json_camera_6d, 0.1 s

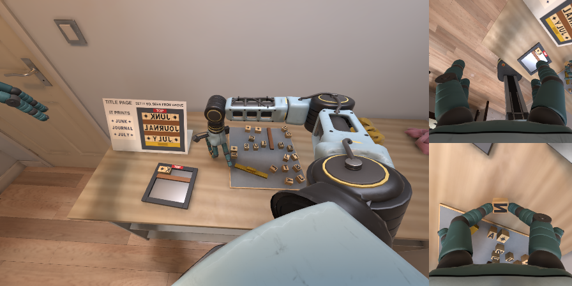R 6 33 665, 0 64 77, -40 -70 59, 22, tips 19 -19 131, 19 19 132, -19 94 114, -19 -94 114. L -438 -41 319, 0 64 77, 81 -45 38, 112, tips 19 66 131, 19 -66 131, -19 -66 131, -19 66 131. Base. Head -36 50. Camera 601, 0 -64 -77
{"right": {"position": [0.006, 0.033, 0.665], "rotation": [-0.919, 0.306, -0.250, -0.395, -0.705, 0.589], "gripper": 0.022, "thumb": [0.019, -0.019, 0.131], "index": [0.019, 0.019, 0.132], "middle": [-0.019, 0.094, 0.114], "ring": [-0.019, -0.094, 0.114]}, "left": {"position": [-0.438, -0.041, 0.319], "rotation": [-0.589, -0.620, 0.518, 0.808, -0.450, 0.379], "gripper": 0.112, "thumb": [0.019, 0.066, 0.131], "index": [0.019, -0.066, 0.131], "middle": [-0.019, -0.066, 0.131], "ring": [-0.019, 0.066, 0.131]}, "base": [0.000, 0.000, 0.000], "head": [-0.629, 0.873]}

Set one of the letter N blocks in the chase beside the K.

{"right": {"position": [-0.058, 0.057, 0.646], "rotation": [-0.984, 0.134, -0.118, -0.178, -0.755, 0.631], "gripper": 0.007, "thumb": [0.019, -0.013, 0.129], "index": [0.019, 0.010, 0.129], "middle": [-0.019, 0.094, 0.113], "ring": [-0.019, -0.094, 0.113]}, "left": {"position": [-0.438, -0.040, 0.319], "rotation": [-0.589, -0.621, 0.518, 0.808, -0.451, 0.378], "gripper": 0.112, "thumb": [0.019, 0.066, 0.131], "index": [0.019, -0.066, 0.131], "middle": [-0.019, -0.066, 0.131], "ring": [-0.019, 0.066, 0.131]}, "base": [0.000, 0.000, 0.001], "head": [-0.629, 0.873]}
